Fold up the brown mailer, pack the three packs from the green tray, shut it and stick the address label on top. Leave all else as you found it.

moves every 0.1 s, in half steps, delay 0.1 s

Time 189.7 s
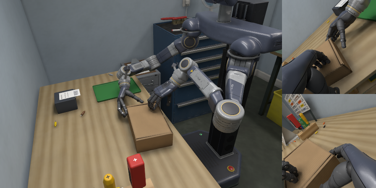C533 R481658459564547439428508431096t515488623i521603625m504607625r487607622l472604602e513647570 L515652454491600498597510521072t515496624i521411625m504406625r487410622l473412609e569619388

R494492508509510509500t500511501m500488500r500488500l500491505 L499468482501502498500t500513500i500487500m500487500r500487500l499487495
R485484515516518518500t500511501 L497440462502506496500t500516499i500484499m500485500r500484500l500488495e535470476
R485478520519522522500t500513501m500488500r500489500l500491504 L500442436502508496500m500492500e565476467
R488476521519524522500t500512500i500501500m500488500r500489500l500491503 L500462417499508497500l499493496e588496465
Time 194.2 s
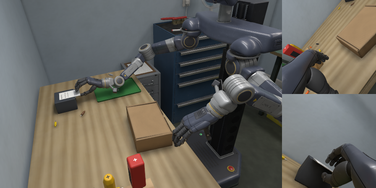C533 R402653497418547469456412483026t515527624i521567626m504567625r487568621l473570609e503629575 L537635378500600500600500499096t515512623i521395624m504393625r487394622l472398604e629623384

Rt500504500i500495500m500496500r500496500l500496500
Rt500505500i500494500m500495500l500495500
Ri500494500m500495500r500496500l500495500
Rt500504500i500494500m500495500r500496500l500494500
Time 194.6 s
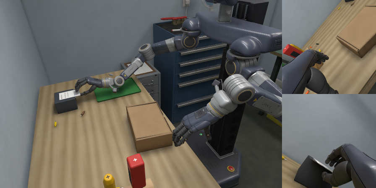C533 R402653497417547469456412483018t515530624i521563626m504564625r487565621l473567609e503629575 L537635378500600500600500499096t515512623i521395624m504393625r487394622l472398604e629623384

Rt500504500i500494500m500495500r500496500l500494500
Rt500504500i500494500m500495500r500496500l500494500
Rt500504500i500493500m500495500r500496500l500494500
Rt500504500i500493500m500495500r500496500l500494500
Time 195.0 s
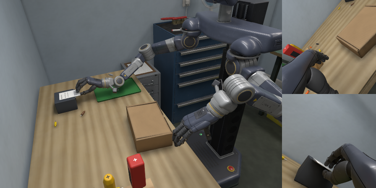C533 R402653497417547469456412483008t515534624i521556626m504558625r487560621l473560609e503629575 L537635378500600500600500499096t515512623i521395624m504393625r487394622l472398604e629623384

Rt500504500m500495500r500496500l500494500
Rt500504500i500498499m500495500r500495500
Rt500501500i500497499m500499500r500494500l500496500
Rt501517494i499488496m500496498r500491500l500495500
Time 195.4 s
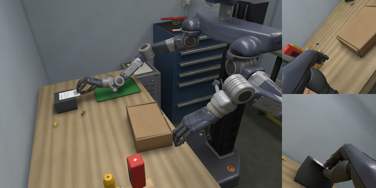C533 R402653497417547469456412483001t515537625i521552626m504553626r487555621l472553610e503629575 L537635378500600500600500499096t515512623i521395624m504393625r487394622l472398604e629623384

Rt504531484i498480491m501493495
Rt506541475i497475487m501489493
Rr502493497
R502502501t505539477i497474486m500489494r502492496
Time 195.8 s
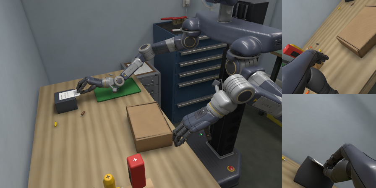C533 R402652497417546469457411483000t516540624i522551626m505552625r487550622l472549610e503628575 L537635378500600500600500499096t515512623i521395624m504393625r487394622l472398604e629623384

R500494500t505537478
R498484499
R498468499m502490495
R500452500e493472510
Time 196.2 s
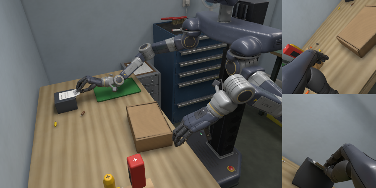C533 R402650497417547469457412483000t515541623i521550626m502550624r487549622l472549610e503627575 L537635378500600500600500499096t515512623i521395624m504393625r487394622l472398604e629623384

R511430505e498462525
R526414511i497474486r501499500e502456536
R542416519t505535479r500500501e511454549
R556428521e517460551
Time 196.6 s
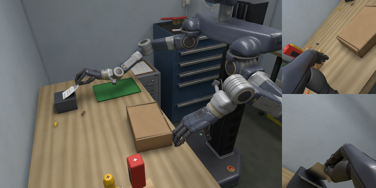C533 R405634498417547469456412483000t516542623i521551626m503551625r489543619l472549610e503618583 L537634378500600500600500499096t515512623i521395624m504393625r487394622l472398604e629623384

R569444513e517464545
R576460501m502489494r500499499e515470535
R583478484e508484517
R586492468500502500500e500498500
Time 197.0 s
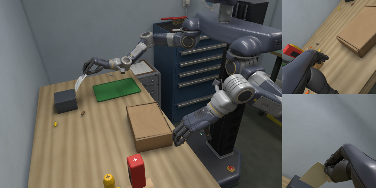C533 R421623500417547469456412483000t516542623i521551626m503551625r488543619l472549610e507611592 L537635378500600500600500499096t515512623i521395624m504393625r487394622l472398604e629623384

R587496462e494506489
R588498460500502500500e490510483
R590498461e486510472
R590496461500502500500e483512469
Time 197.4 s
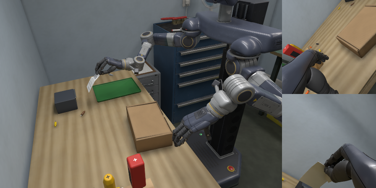C533 R440623491417547470456412484000t516542623i521551626m503551625r488542619l472549610e505613588 L537635378500600500600500499096t515512623i521395624m504393625r487394622l472398604e629623384

R590498461e481516459
R582498464499502502500e481518454
R551498479e488512468
Rt504534480i497473485m502489493
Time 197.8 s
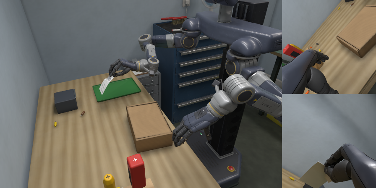C533 R458622484416547471456412484000t516542623i521551626m503551625r488542619l472549610e502616581 L537635378500600500600500499096t515512623i521395624m504393625r487394622l472398604e629623384

R502498501
hold
hold
hold
